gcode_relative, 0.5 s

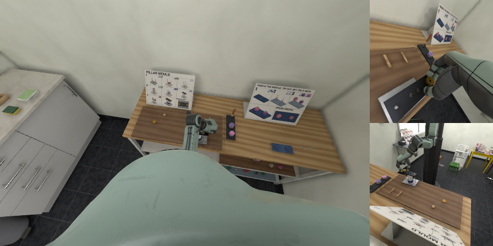R 499 -244 151, 0 0 -100, 18 -98 0, 34, tips 19 29 149, 31 82 150, 8 82 150, -13 48 80. Camera 97 -13 979, 51 -10 -86, -19 -98 0

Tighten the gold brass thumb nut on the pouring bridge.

G91 G1 X-0.3 Y-0.9 Z-0.3 A-0.1 B0.0 C20.5 S33.3
